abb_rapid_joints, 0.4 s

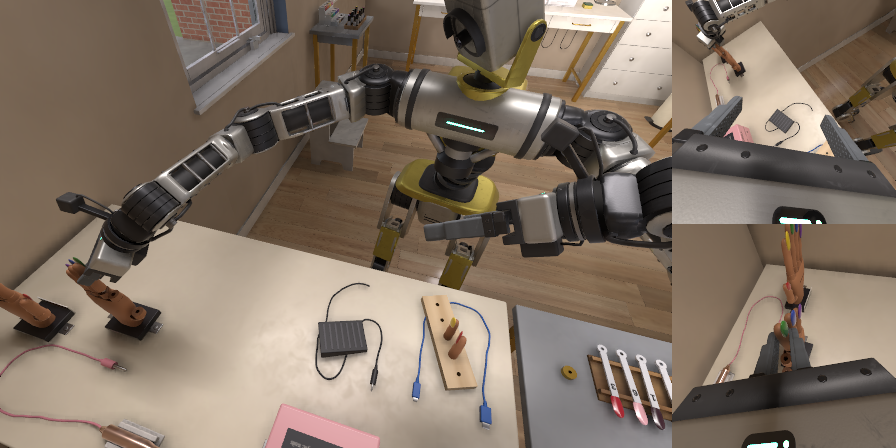R joints 78 42 -66 55 -150 72 64, 670 -496 1004, 51 -58 -64, -76 -66 -1, 16. L joints 76 39 -43 106 112 -82 124, 403 48 1161, -2 -78 -62, -82 37 -44, 110. Torso joints 398. Base. Camera 725 33 1471, -59 -31 -74, -47 88 1
T_ROB_R: MoveAbsJ [77.5,42.1,-66.3,55.2,-150.1,71.7,64.1], vmax, fine, tool0;
T_ROB_R: g_MoveTo 15.9;
T_ROB_L: MoveAbsJ [76.4,39.2,-43.2,106.4,111.9,-82.3,124.1], vmax, fine, tool0;
T_ROB_L: g_MoveTo 110.0;
Set_torso [397.9];
Set_base [0.0,0.0,0.0];

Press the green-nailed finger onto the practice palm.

T_ROB_R: MoveAbsJ [76.7,41.9,-66.4,54.9,-150.3,70.9,64.6], vmax, fine, tool0;
T_ROB_R: g_MoveTo 0.0;
T_ROB_L: MoveAbsJ [76.4,39.1,-43.3,106.3,111.9,-82.3,124.1], vmax, fine, tool0;
Set_base [0.0,0.1,0.0];
